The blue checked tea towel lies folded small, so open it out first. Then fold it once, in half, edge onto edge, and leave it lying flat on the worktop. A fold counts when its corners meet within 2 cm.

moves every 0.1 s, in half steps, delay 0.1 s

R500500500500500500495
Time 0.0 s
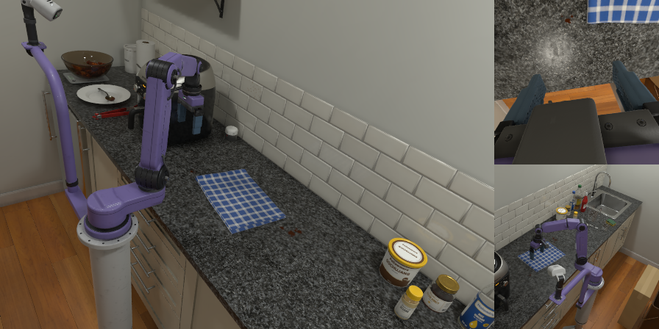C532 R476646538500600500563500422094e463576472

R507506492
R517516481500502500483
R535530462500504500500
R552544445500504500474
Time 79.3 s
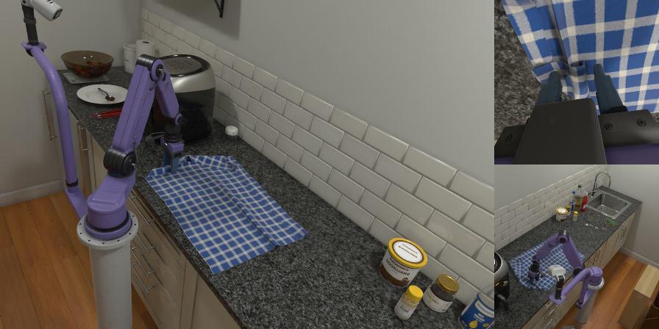C532 R460698543499600502563502422046e447585507

hold
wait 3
R500502500
hold
R500504500
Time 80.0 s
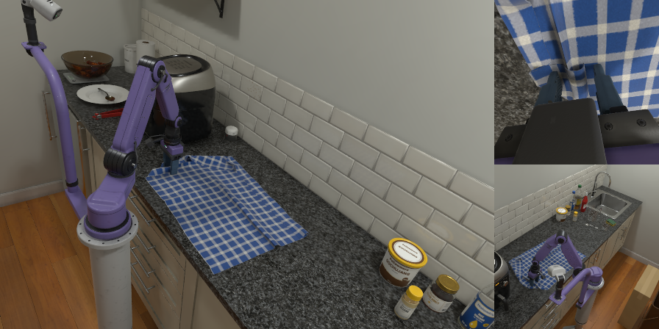C532 R460700543499600502563502422046e448586508

hold
R498504502500500500511
R496504506
R491504509498500500523
R491504511
R491504509500500500518
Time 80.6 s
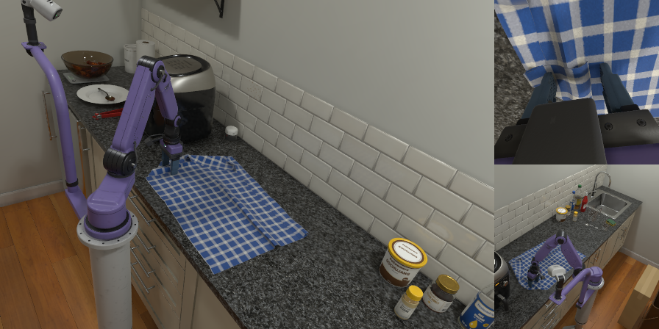C532 R459700545499600502563502422069e447587509

R489504509
R491504507
hold
hold
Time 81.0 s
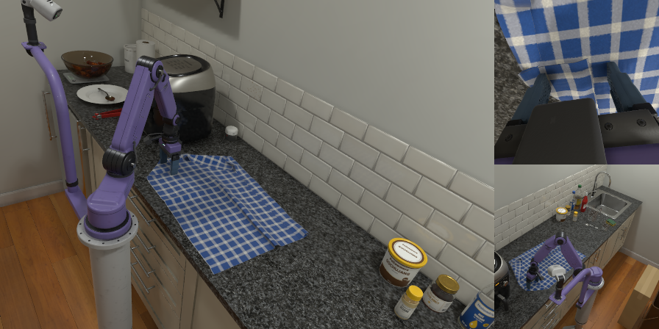C532 R458700546499600502563502422079e446587510

hold
R498502500496500498500
R500500498494500496490
R500502500496500498488
R496502502498500500486
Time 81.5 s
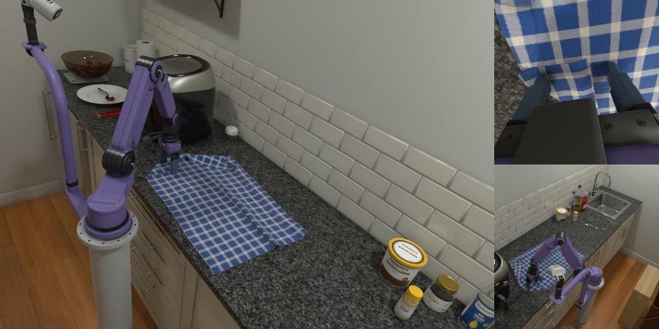C532 R458700546501600500563499422080e445587510

R494502504
R494504506
hold
hold
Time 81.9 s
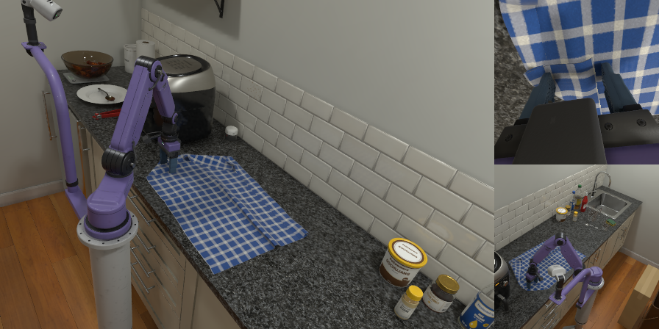C532 R457700547501600499562499422066e445588511

R498502500
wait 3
R498502502498498500488
R496502504498498498476
R493502508
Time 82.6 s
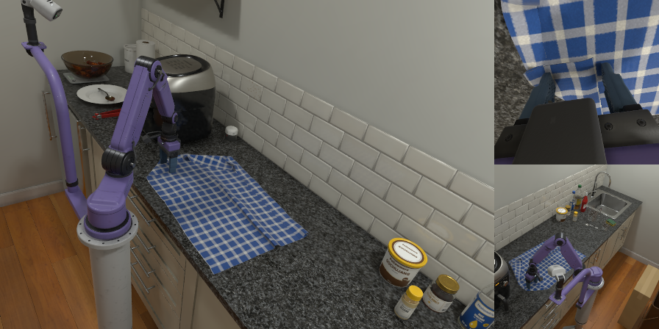C532 R457700548501600499563498422066e445588511

R491502509498500500464
R491502509
R489502511498500498490
R489502511498500498490
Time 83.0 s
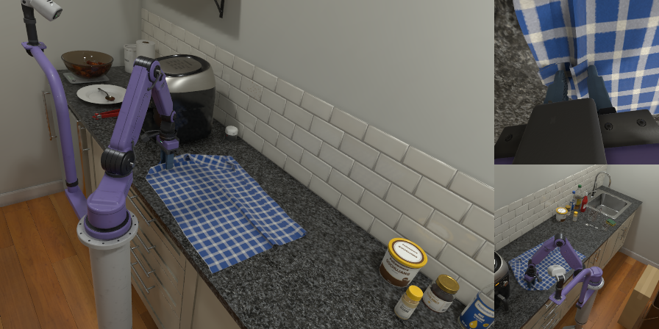C532 R455700550502600498563497422020e444588512

R491500511500500500490
R489500511502500502490
R489500511502500502494
R491498511502500502494
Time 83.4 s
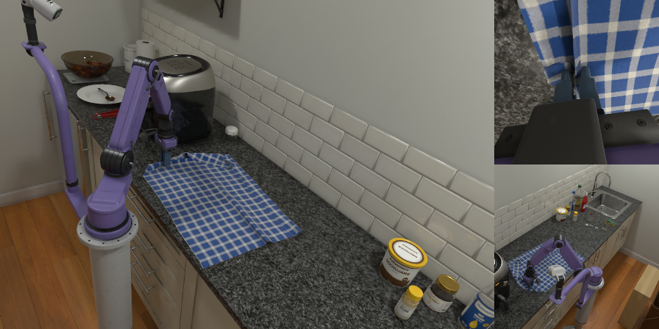C532 R453700552502600499563498422007e442589514

R491498509504500502500
R496500506
hold
R500500502
hold
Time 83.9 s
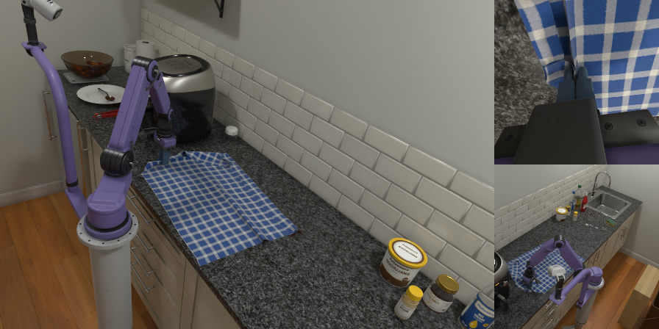C532 R452700554501600500563500422006e442589514

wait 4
R500504500
R500506500
R500506500
R498506500
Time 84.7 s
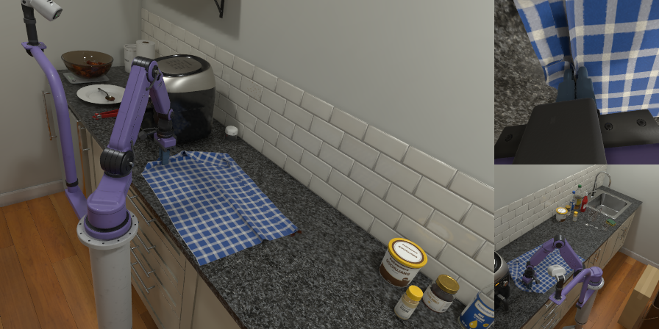C532 R452700554501600500563500422006e442589514

hold
R500506500
R500506500500500502500
hold
hold
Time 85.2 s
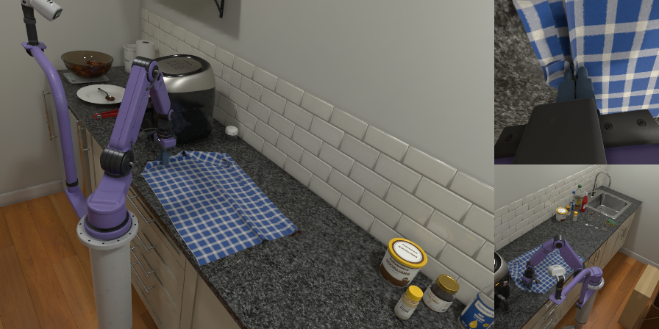C532 R451700554500600500563500422006e442589514

hold
hold
hold
R500504500
R500504500500500500510
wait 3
R500502498
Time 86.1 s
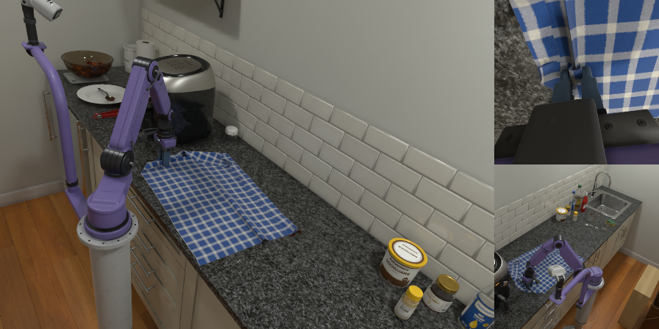C532 R451700554500600501563500422016e442589514

hold
R502504498500500500514
R504504494
R509504489498500500514
R511504485
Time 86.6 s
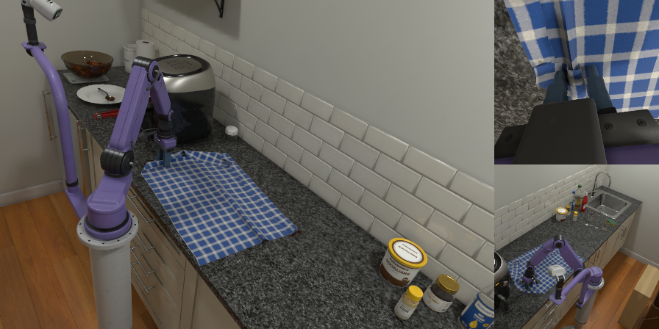C532 R452700554500600501563501422030e442589514

R511504485498500500513
R511504485
R509504487
R509504487
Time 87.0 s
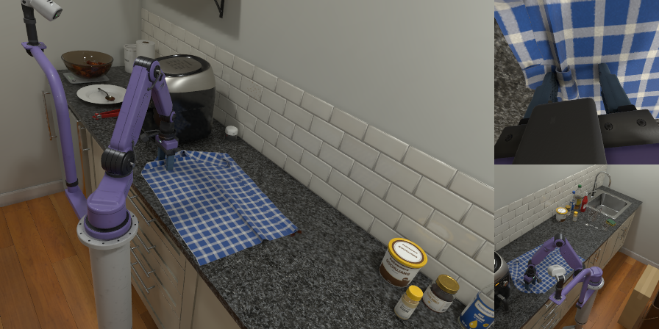C532 R454700551500600501563500423058e444588513

R509504489
hold
hold
hold
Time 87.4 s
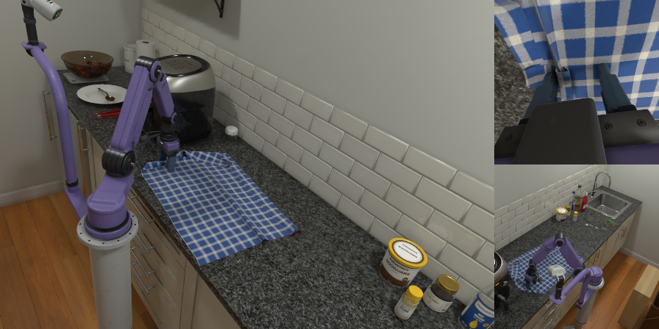C532 R455700549500600501563501423058e444588512

R500494496
R502484496498500500496
R506476498500494500500
R508472499500484500489
R512480497500476500500
